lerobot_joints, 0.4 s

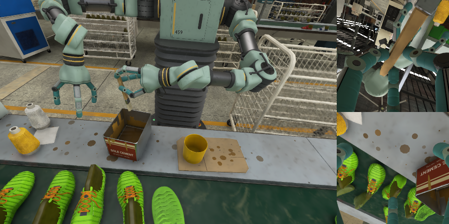R joints 97 64 -107 110 -132 87 109, 501 -385 169, 25 -11 -96, -8 99 -13, 123, tips 0 -69 147, 60 34 147, -60 35 147. L joints 65 12 -76 91 -78 39 85, 445 -221 256, -14 -96 -26, 63 11 -77, 28, tips 0 25 146, 13 -7 149, -23 -12 147. Torso joints 290. Camera 924 -25 541, -76 -4 -65, -10 99 6
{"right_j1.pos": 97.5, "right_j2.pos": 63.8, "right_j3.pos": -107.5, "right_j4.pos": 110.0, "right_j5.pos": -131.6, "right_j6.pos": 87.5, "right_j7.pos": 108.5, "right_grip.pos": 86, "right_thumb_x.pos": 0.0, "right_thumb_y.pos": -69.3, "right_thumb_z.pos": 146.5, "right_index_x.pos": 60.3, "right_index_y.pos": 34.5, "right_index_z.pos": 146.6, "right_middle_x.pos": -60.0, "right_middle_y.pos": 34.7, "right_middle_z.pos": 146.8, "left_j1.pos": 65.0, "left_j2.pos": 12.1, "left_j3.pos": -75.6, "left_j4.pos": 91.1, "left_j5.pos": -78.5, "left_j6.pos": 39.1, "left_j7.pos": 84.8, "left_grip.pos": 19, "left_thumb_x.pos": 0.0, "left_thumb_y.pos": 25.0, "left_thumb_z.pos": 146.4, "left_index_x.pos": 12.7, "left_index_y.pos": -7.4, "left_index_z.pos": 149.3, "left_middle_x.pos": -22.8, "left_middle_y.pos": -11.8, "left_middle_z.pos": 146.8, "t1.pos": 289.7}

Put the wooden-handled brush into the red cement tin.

{"right_j1.pos": 97.4, "right_j2.pos": 63.8, "right_j3.pos": -107.5, "right_j4.pos": 109.9, "right_j5.pos": -131.5, "right_j6.pos": 87.5, "right_j7.pos": 108.5, "right_grip.pos": 86, "right_thumb_x.pos": 0.0, "right_thumb_y.pos": -70.0, "right_thumb_z.pos": 146.5, "right_index_x.pos": 60.1, "right_index_y.pos": 34.5, "right_index_z.pos": 146.7, "right_middle_x.pos": -60.8, "right_middle_y.pos": 34.4, "right_middle_z.pos": 146.7, "left_j1.pos": 59.8, "left_j2.pos": 11.3, "left_j3.pos": -75.8, "left_j4.pos": 87.3, "left_j5.pos": -77.5, "left_j6.pos": 39.7, "left_j7.pos": 76.6, "left_grip.pos": 9, "left_thumb_x.pos": 0.0, "left_thumb_y.pos": 24.6, "left_thumb_z.pos": 147.0, "left_index_x.pos": 7.3, "left_index_y.pos": -4.3, "left_index_z.pos": 147.1, "left_middle_x.pos": -21.5, "left_middle_y.pos": -13.0, "left_middle_z.pos": 146.6, "t1.pos": 289.7}
